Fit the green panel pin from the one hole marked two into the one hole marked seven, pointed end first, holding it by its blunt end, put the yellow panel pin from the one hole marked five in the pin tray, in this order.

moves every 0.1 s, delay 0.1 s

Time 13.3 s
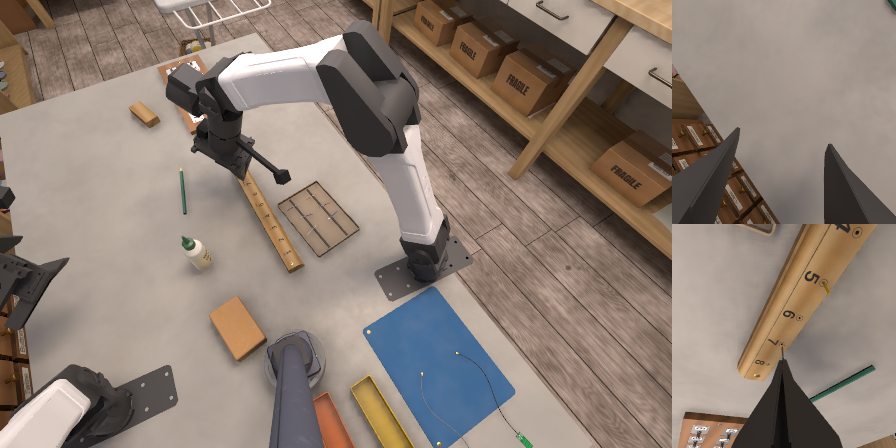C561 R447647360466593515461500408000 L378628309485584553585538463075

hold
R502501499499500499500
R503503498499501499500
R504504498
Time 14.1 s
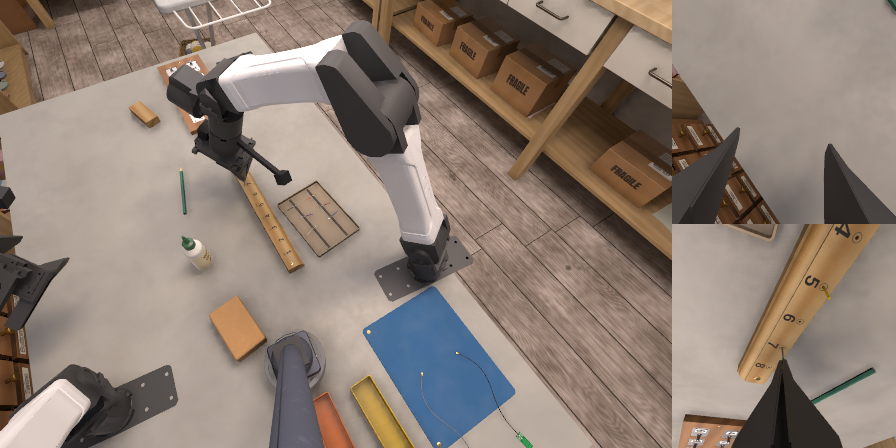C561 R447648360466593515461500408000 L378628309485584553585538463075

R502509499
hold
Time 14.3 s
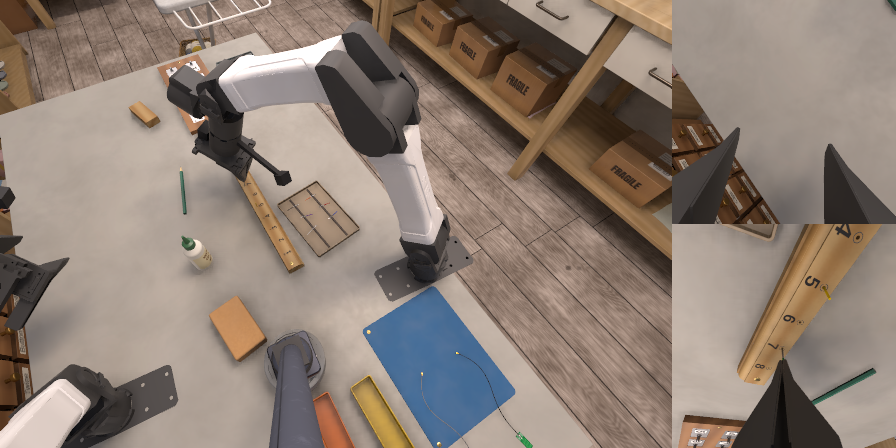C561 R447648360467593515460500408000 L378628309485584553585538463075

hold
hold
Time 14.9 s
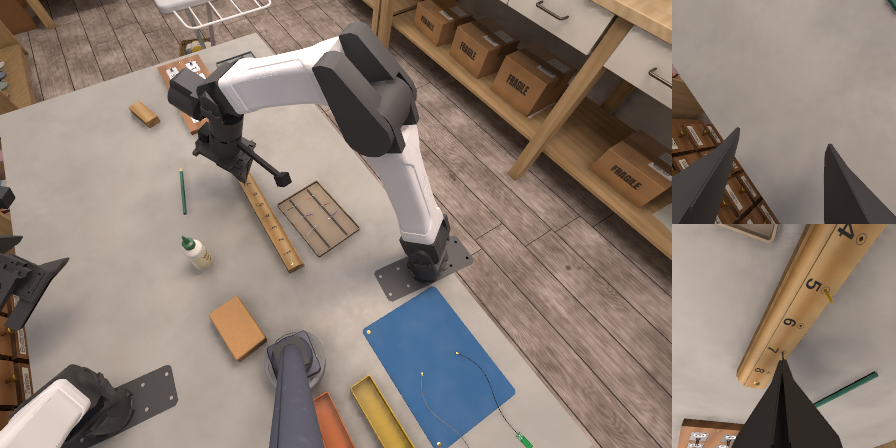C561 R447649360467593514461500408000 L378628309485584553585538463075

R499508501
R499507501
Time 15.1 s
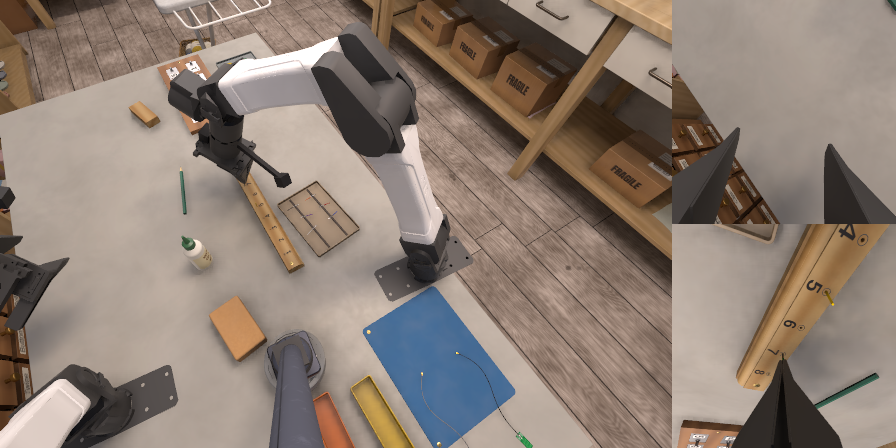C561 R447650360467593515461500408000 L378628309485584553585538463075

R499506501
hold
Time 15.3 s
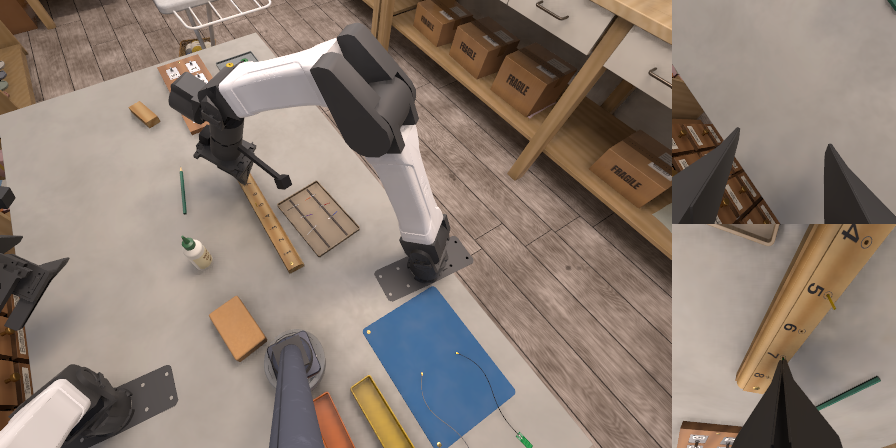C561 R447651360467593515461501408000 L378628309485584553585538463075

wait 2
R499501501500500501515
R500500500500500501522
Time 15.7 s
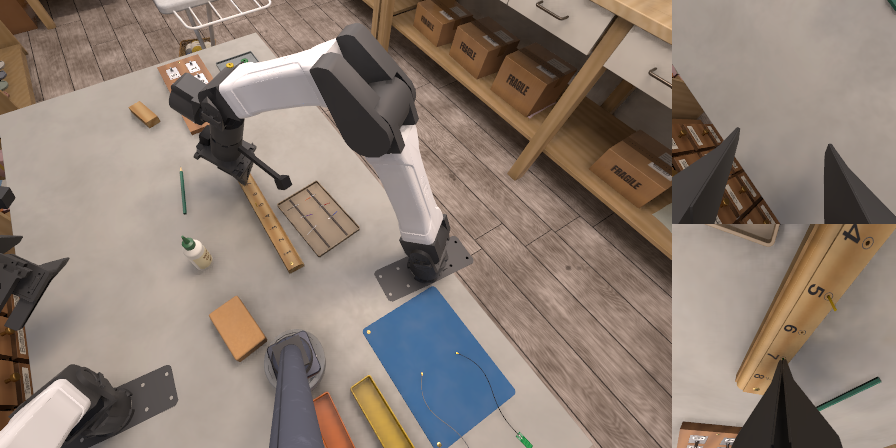C561 R447651360467593515461501408000 L378628309485584553585538463075

R500499500
hold
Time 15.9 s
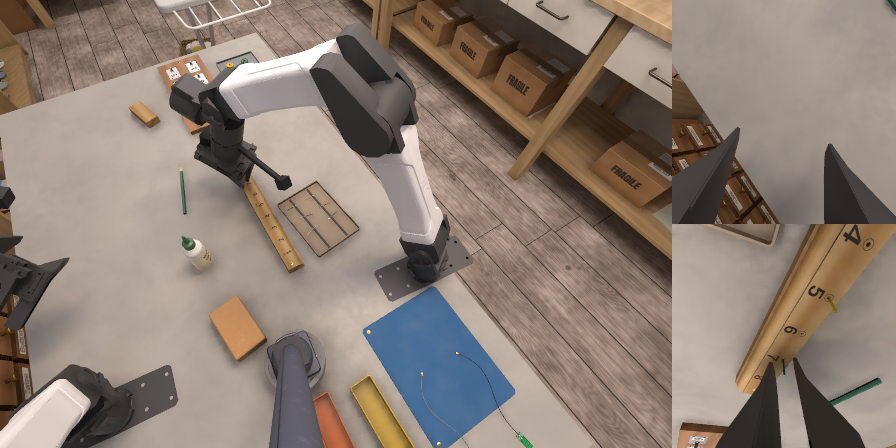C561 R447651360467593515461501408022 L378628309485584553585538463075

hold
R500488499500499501500
R502478497
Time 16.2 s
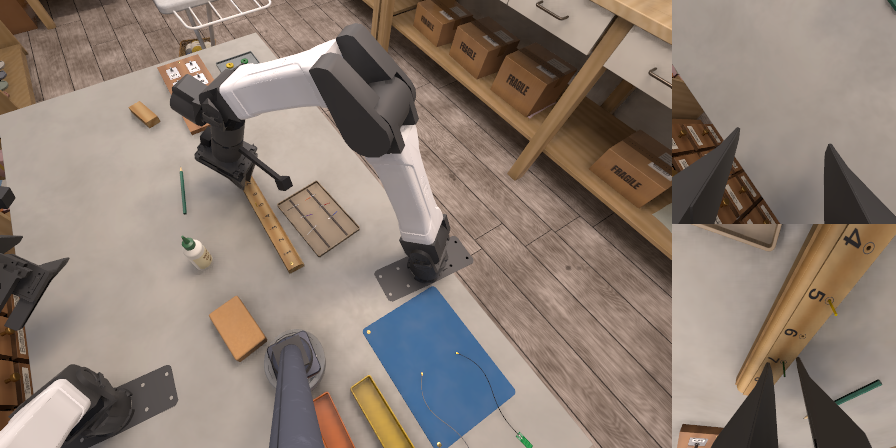C561 R447651360467593515461501408022 L378628309485584553585538463075

R507472487
R514474475501499502500
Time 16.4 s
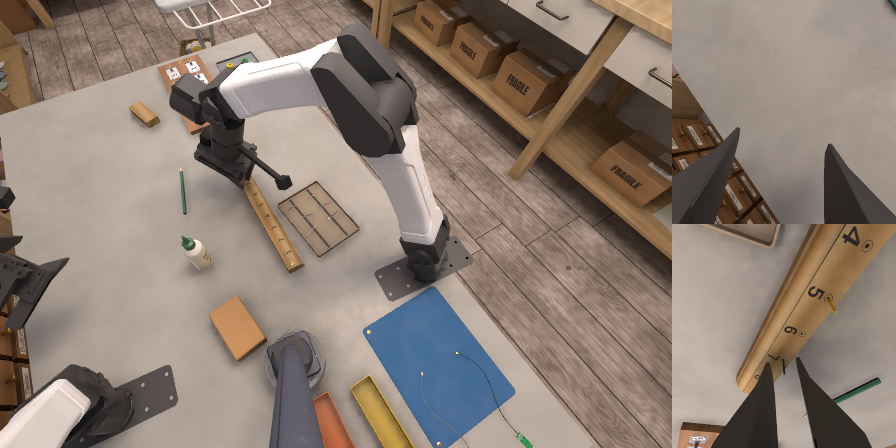C561 R447650360466593516461501408022 L378628309485584553585538463075

R522485464500499501500
R526496461500499500500
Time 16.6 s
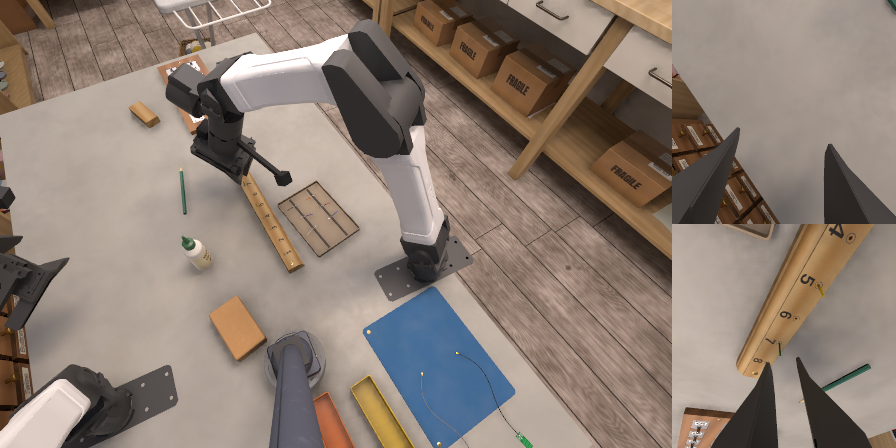C561 R447645358464592516462501408022 L378628309485584553585538463075

R521506469500500501500
R513513479
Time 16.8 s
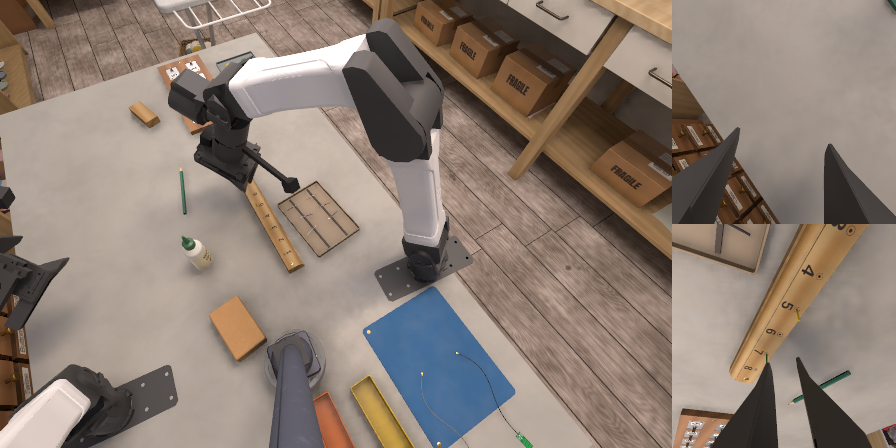C561 R452643351465592515464501407022 L378628309485584553585538463075

R504517489
R498516497
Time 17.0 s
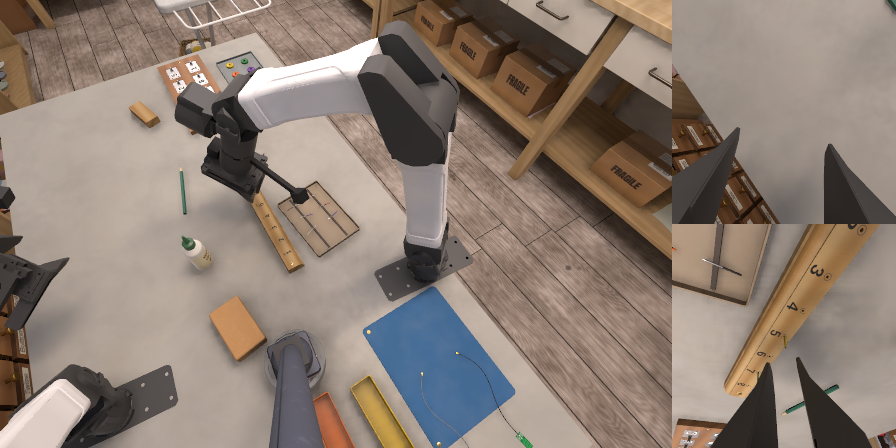C561 R456645346466593513464500407022 L378628309485584553585538463075

R494510502502502503500
hold
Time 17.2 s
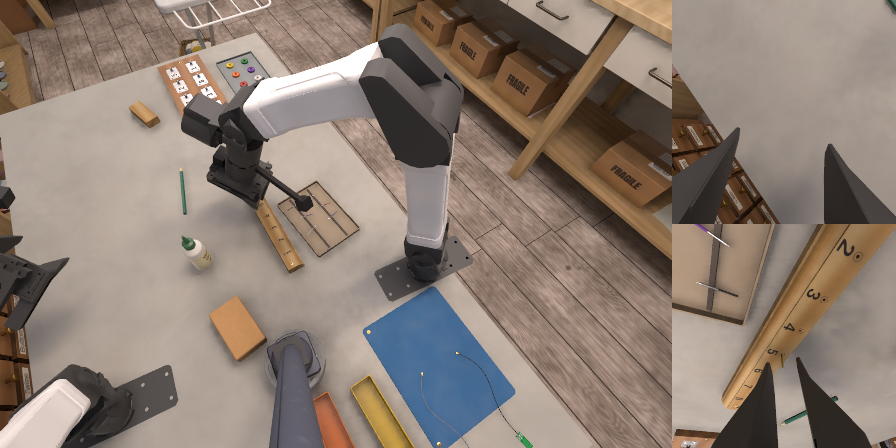C561 R457649344466593513464500407022 L378628309485584553585538463075

hold
hold
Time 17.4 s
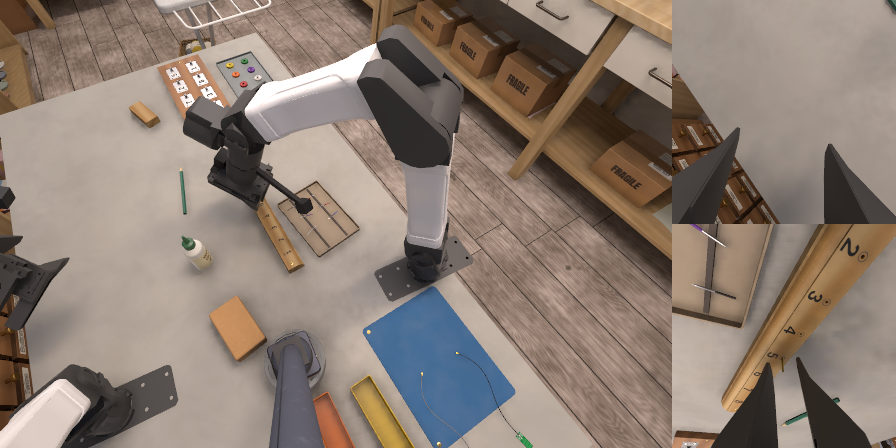C561 R456649345465593514464500407022 L378628309485584553585538463075

hold
hold
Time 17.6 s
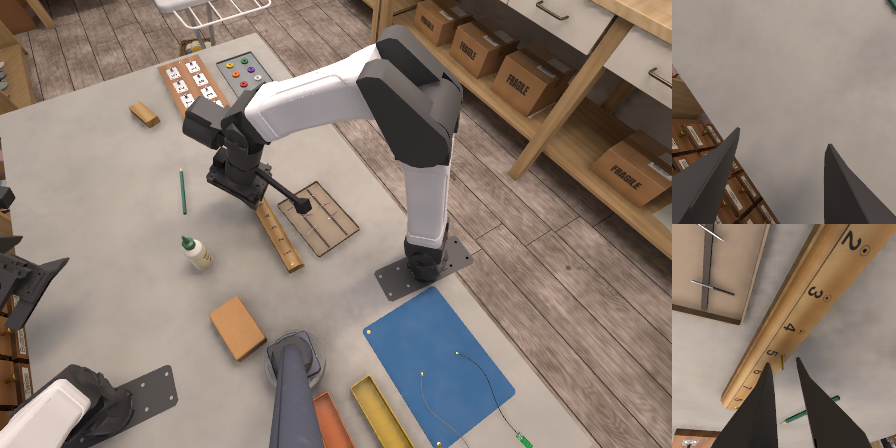C561 R456649345464592514464500407022 L378628309485584553585538463075

R497504503500501501496
R496507504500501500490
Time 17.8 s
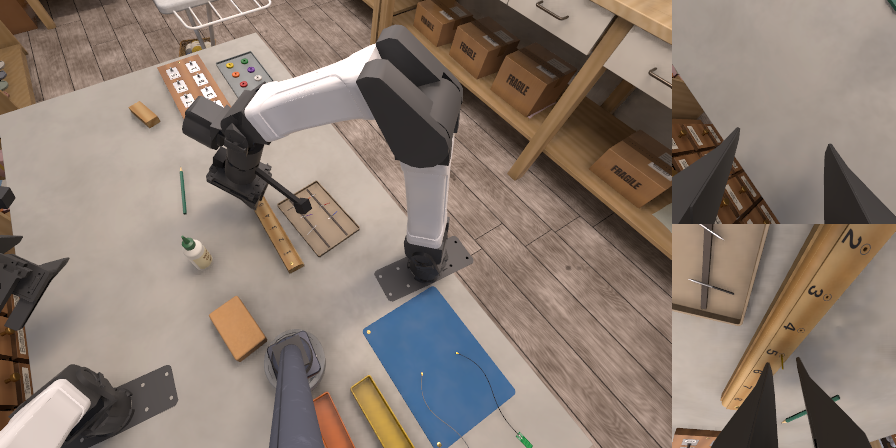C561 R456649345464592515464500407022 L378628309485584553585538463075

R496507504
R496505503
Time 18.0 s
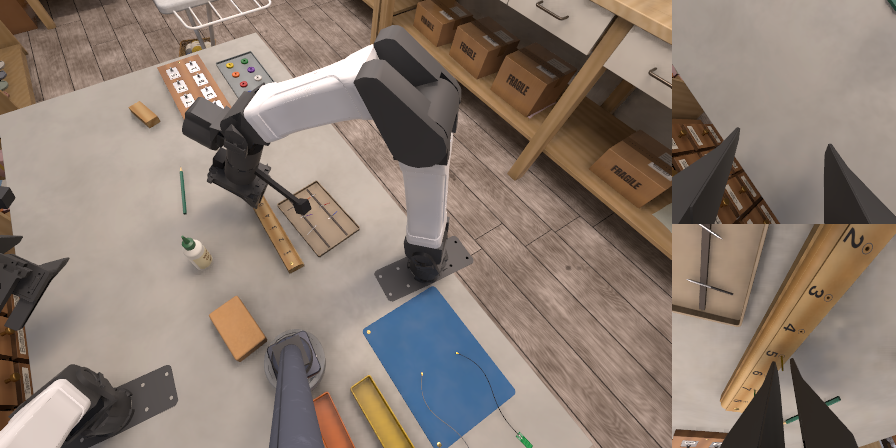C561 R455650345464592514463500407012 L378628309485584553585538463075

hold
hold
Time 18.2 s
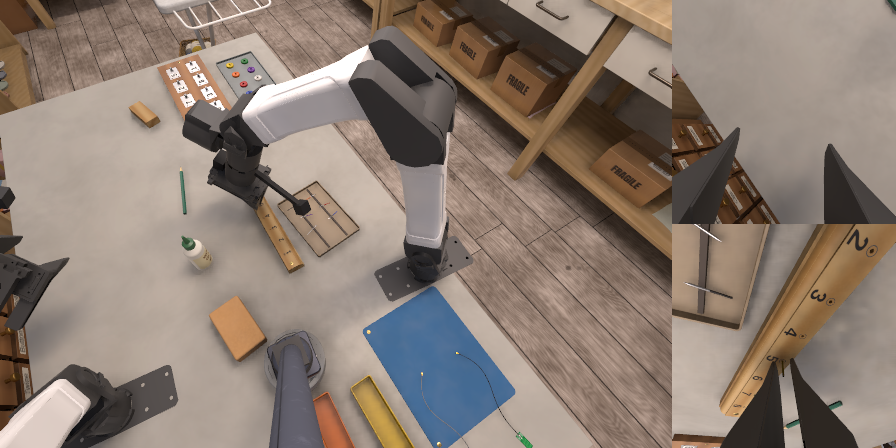C561 R455651345465593514463500407012 L378628309485584553585538463075

hold
R497500501500500501488
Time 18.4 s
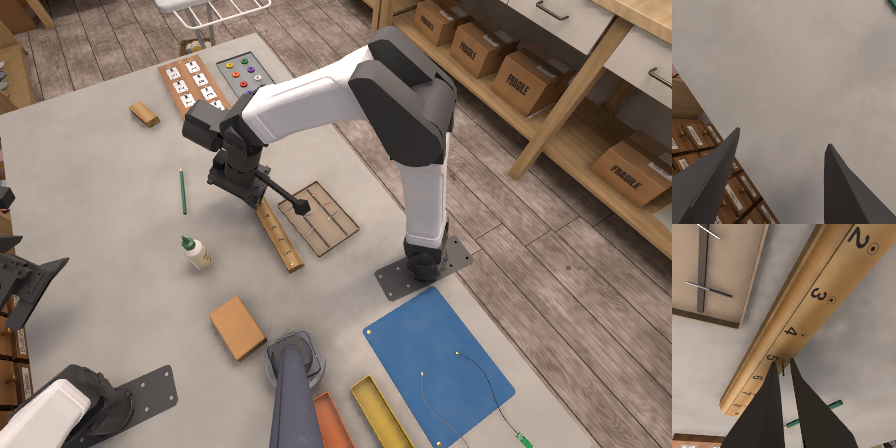C561 R455651346465593514463500407012 L378628309485584553585538463075

hold
R497500501
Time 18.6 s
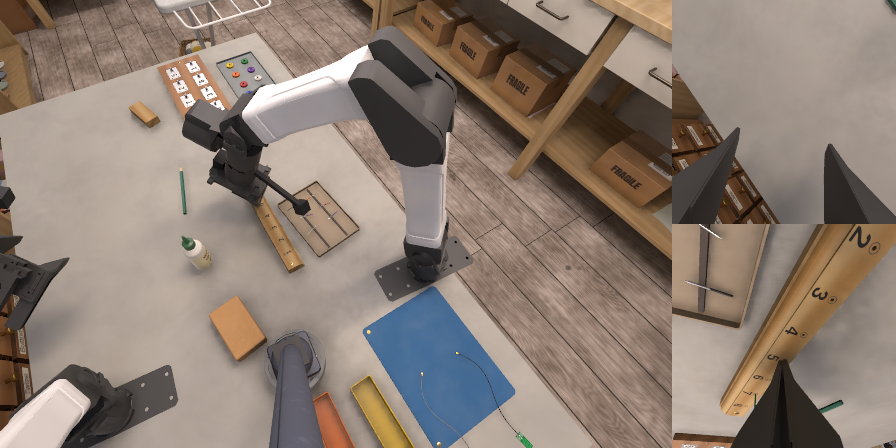C561 R455651346465593515463501407000 L378628309485584553585538463075

hold
hold
hold
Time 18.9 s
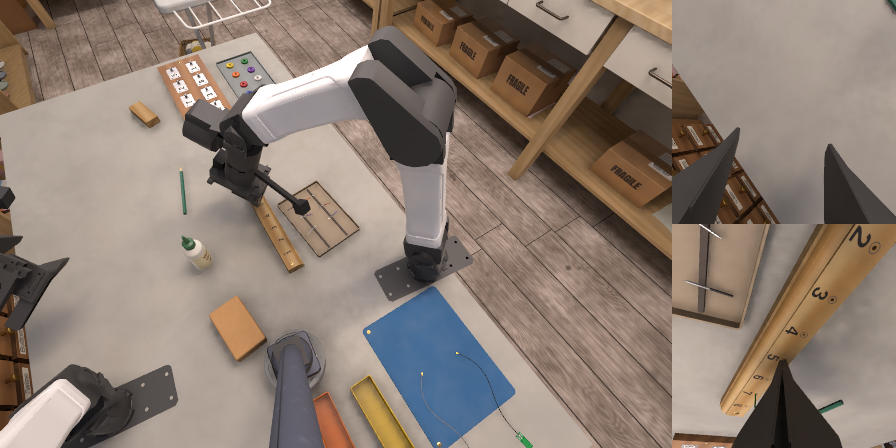C561 R455651346465593514463500407000 L378628309485584553585538463075

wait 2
R498497500
R500495499500499500500
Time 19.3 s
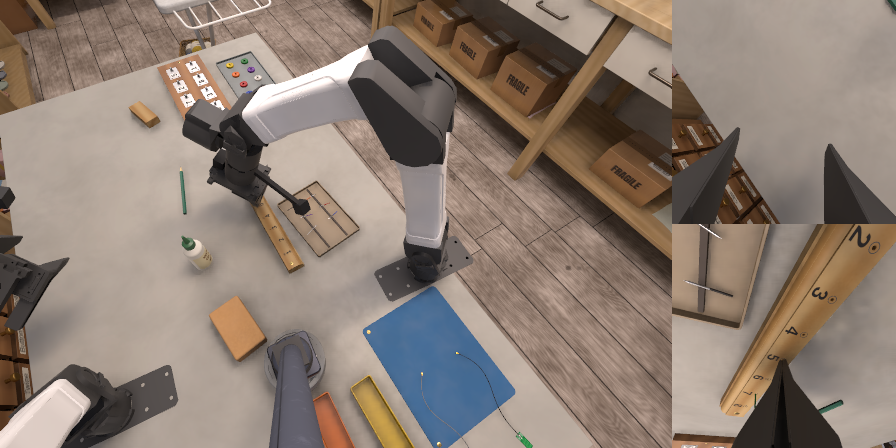C561 R455651346465593514463500407000 L378628309485584553585538463075

R500492499
R500488499
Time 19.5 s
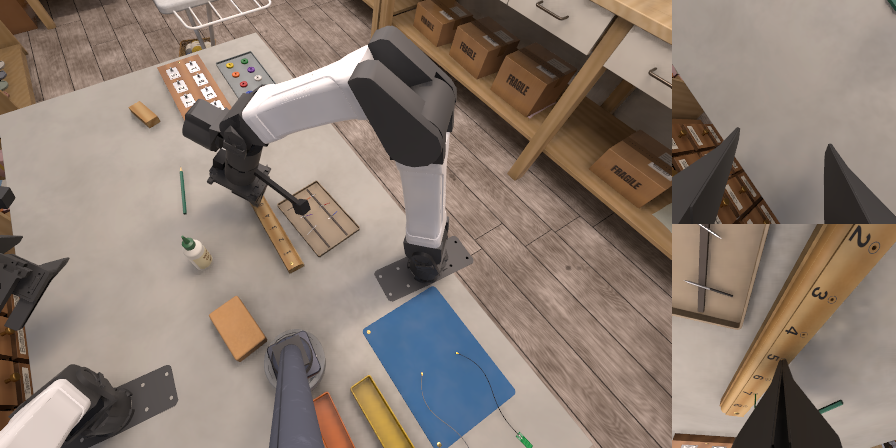C561 R455651346465593514463500407000 L378628309485584553585538463075

R501485499
R502482498500500500500
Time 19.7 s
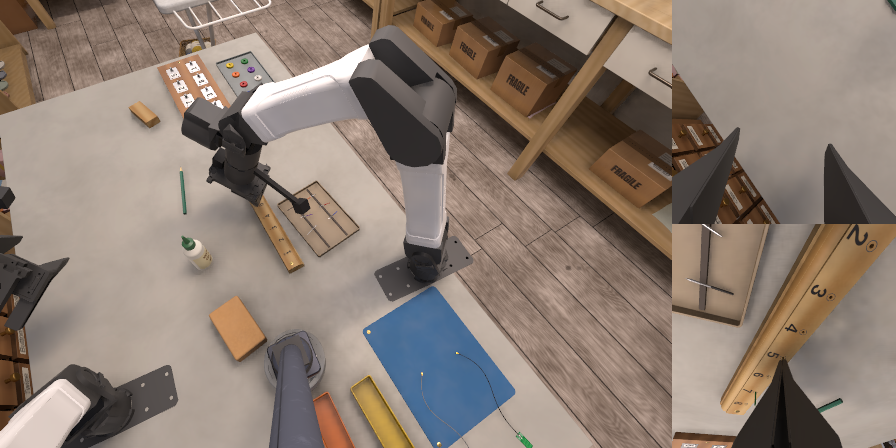C561 R455650346465593514463500407000 L378628309485584553585538463075

R508478496500501500500
R516475494501504500500
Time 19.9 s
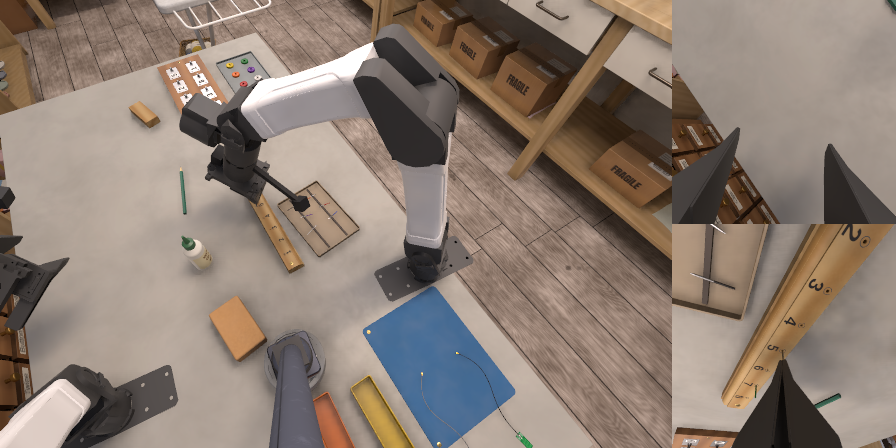C561 R455648345464592514464500407000 L378628309485584553585538463075

R530479491502510502500
R541486489504517505500
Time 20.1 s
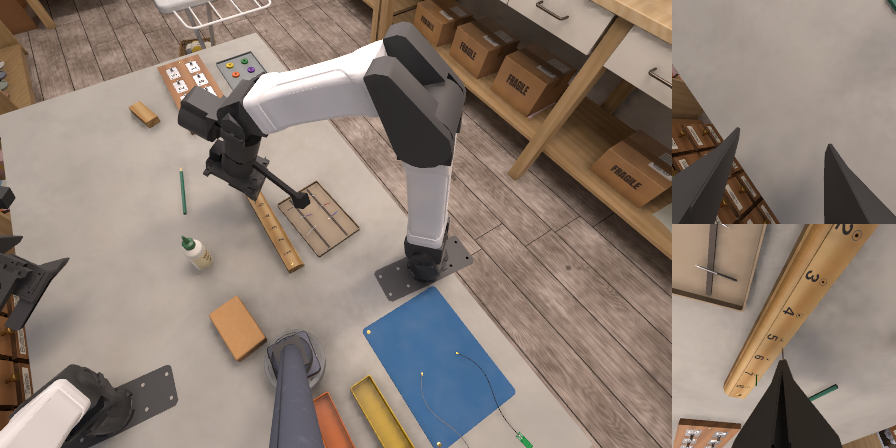C561 R456644345463592515463500407000 L378628309485584553585538463075

R549495489505523506500
R547499491506527509500
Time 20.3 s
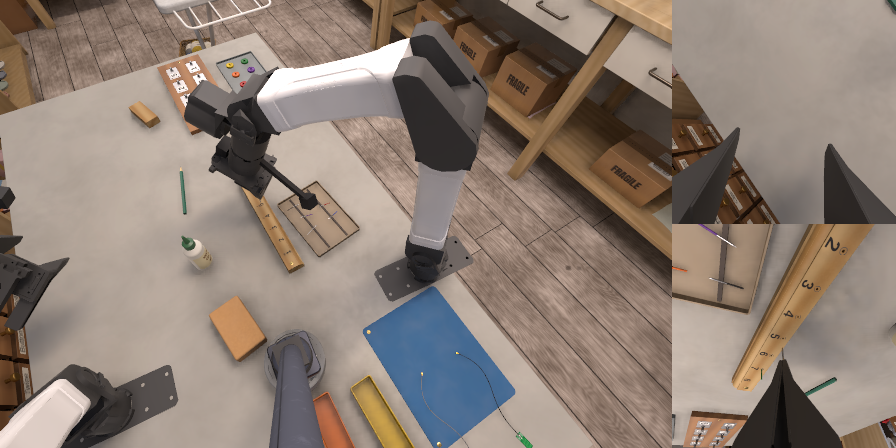C561 R461641343462591517459500409000 L378628309485584553585538463075

R541500494507529511500
R538500496508530512500
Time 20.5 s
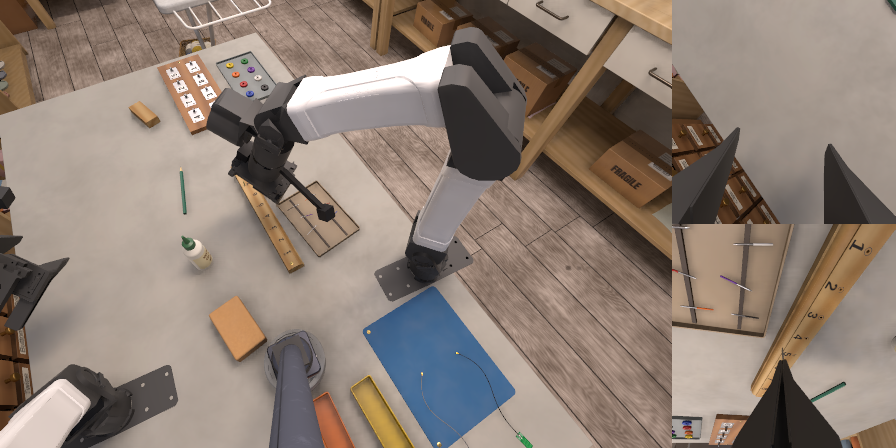C561 R470641340463590523450501413000 L378628309485584553585538463075

R539501495508531512500
R542503495508531511500
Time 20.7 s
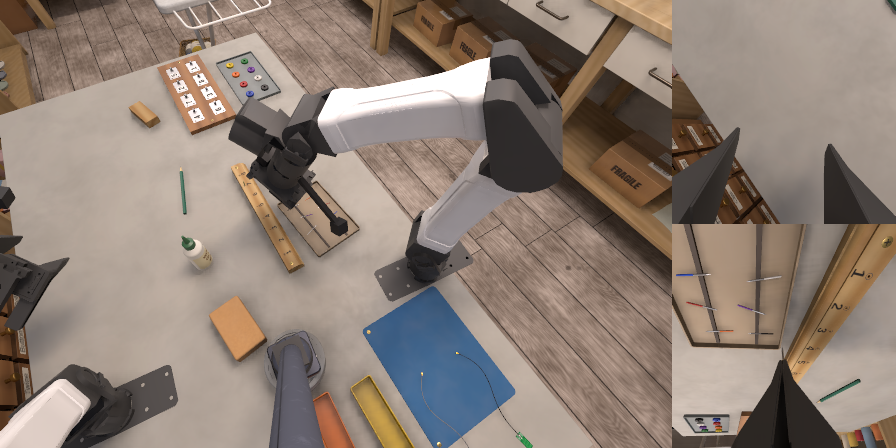C561 R477641338462587530440501420000 L378628309485584553585538463075

R542508494507530510500
R539512496507529509500
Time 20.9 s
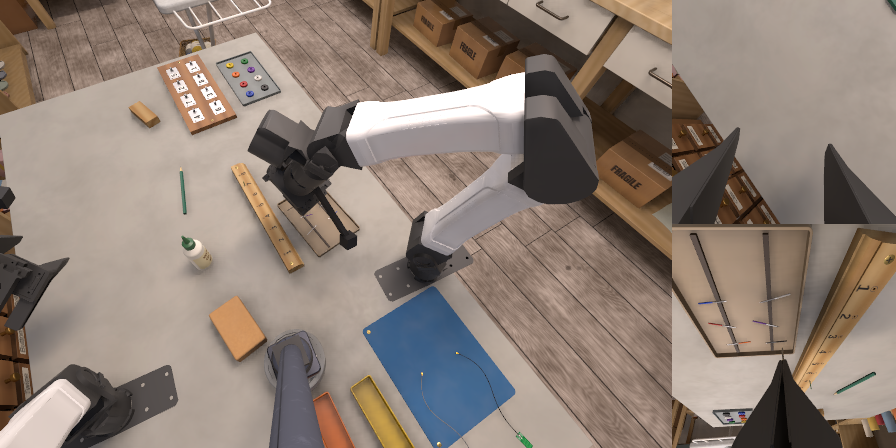C561 R483642337461584537431500428000 L378628309485584553585538463075

R530515498506524508500
R520515500505520507500
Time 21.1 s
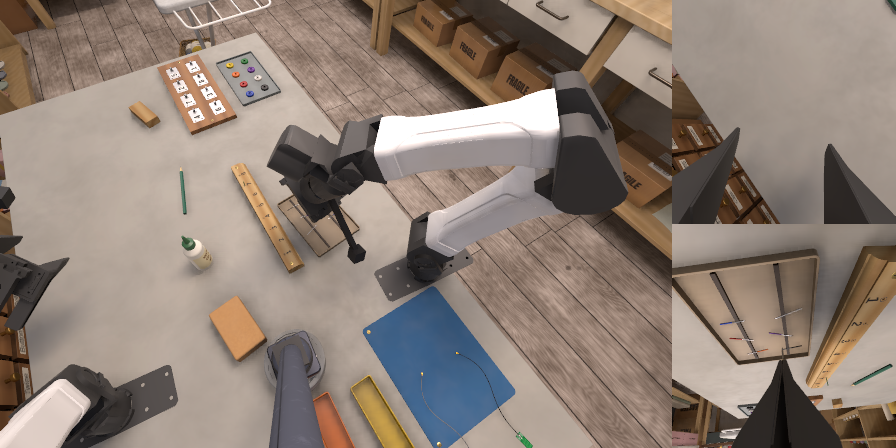C561 R488643335462581544423499436000 L378628309485584553585538463075

hold
hold
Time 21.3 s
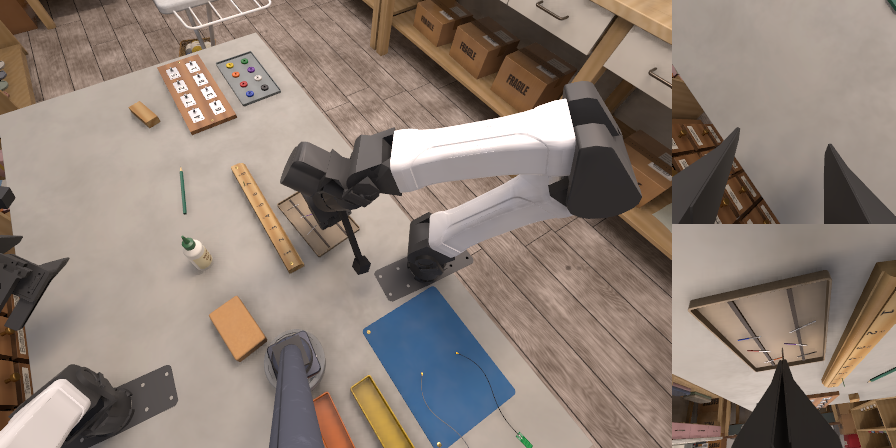C561 R493646334465580549417498444000 L378628309485584553585538463075

R499500504502506504500
hold
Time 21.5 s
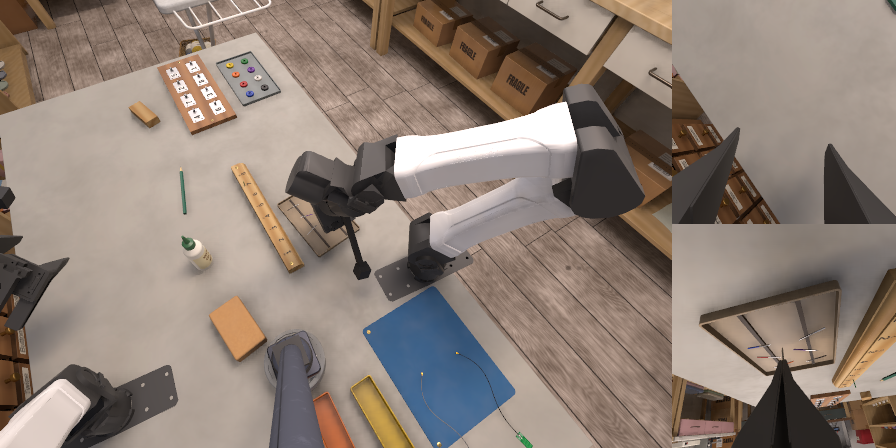C561 R494647334466579552415498448000 L378628309485584553585538463075

hold
hold
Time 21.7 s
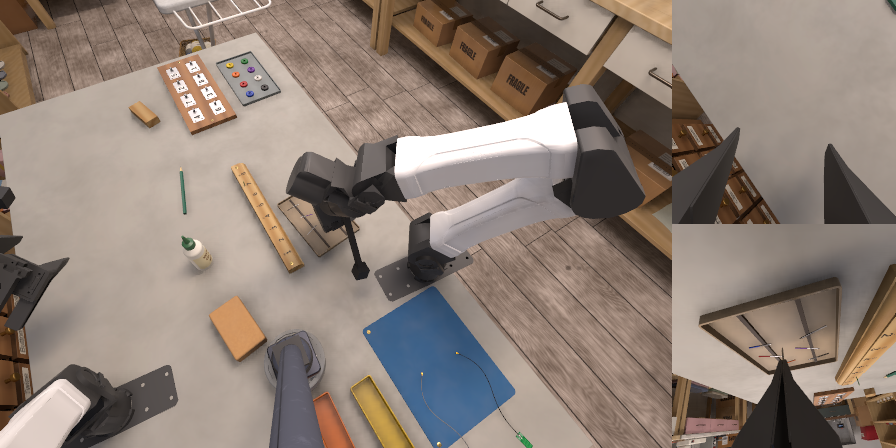C561 R494647334466578553414497449000 L378628309485584553585538463075

R498503501500500498500
R498506499499499494500
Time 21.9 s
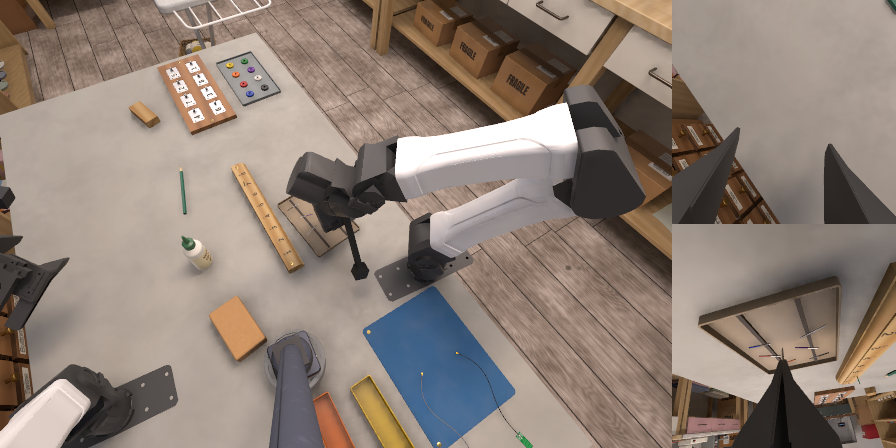C561 R494647334466578553414497450000 L378628309485584553585538463075

R497509499499498492500
R496509498499498491500
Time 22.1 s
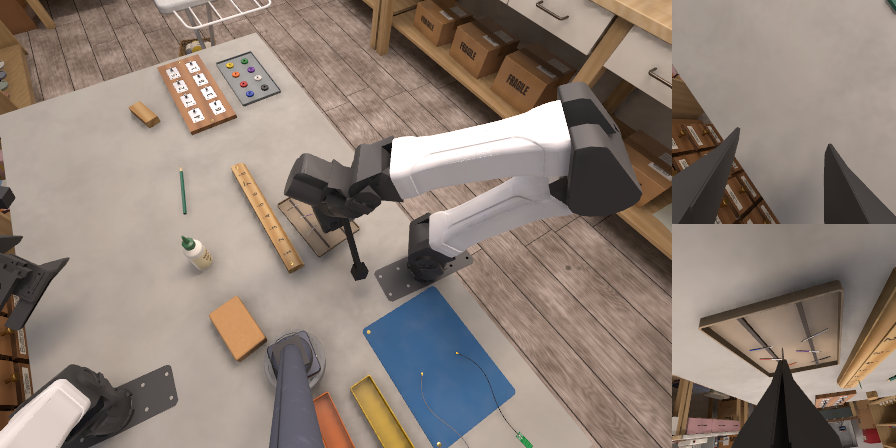C561 R494648334469579552414499449000 L378628309485584553585538463075

R498508499499498492500
R498506499500499494500
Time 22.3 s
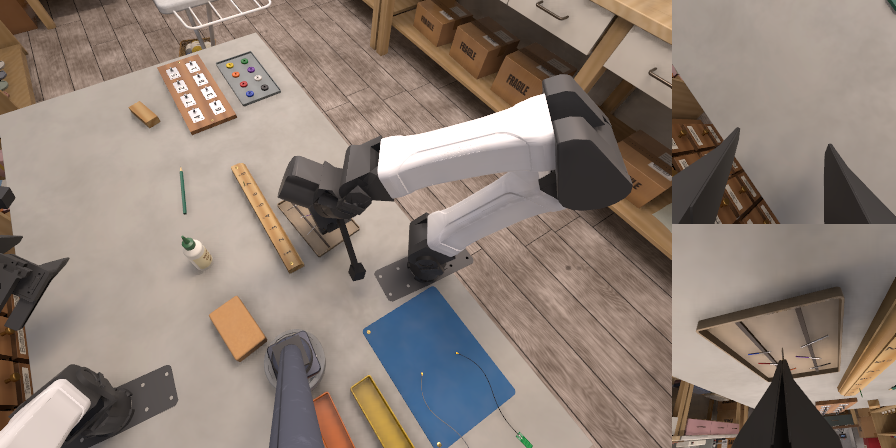C561 R493650334472581552414503449000 L378628309485584553585538463075

R500504500500499496500
hold
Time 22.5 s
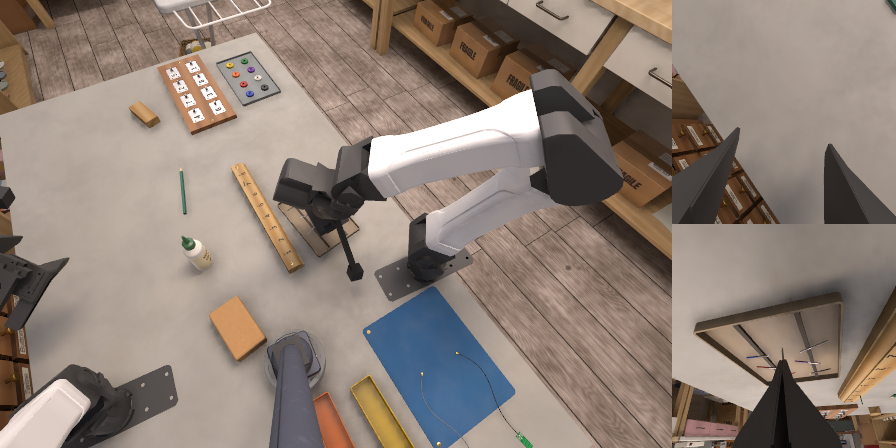C561 R493651334474582551414505448000 L378628309485584553585538463075

hold
hold
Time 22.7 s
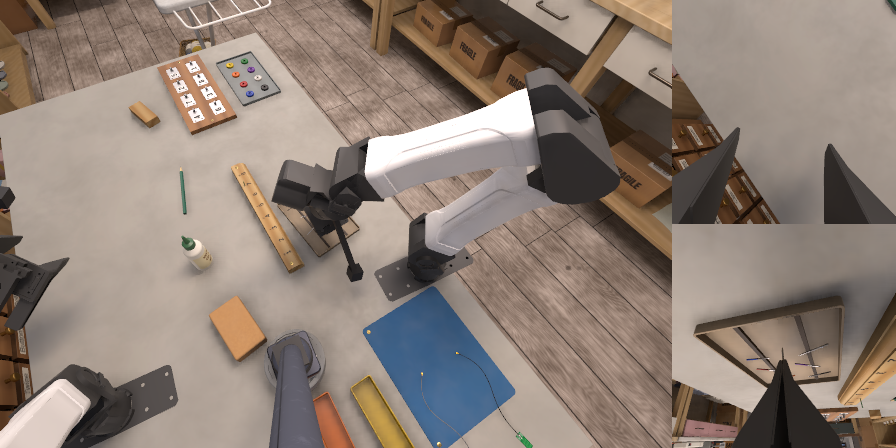C561 R493651334475582551415506448000 L378628309485584553585538463075

R500500500500499499518
hold
hold
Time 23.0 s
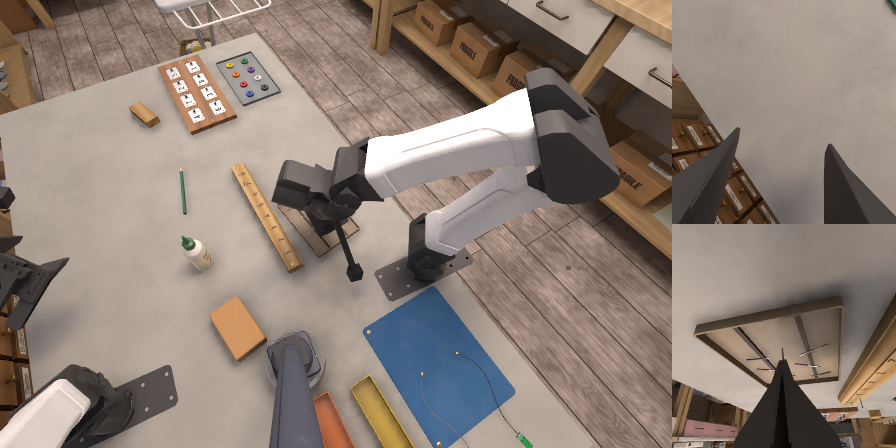C561 R493651334475582551415506448002 L378628309485584553585538463075

hold
R501497500500499499505
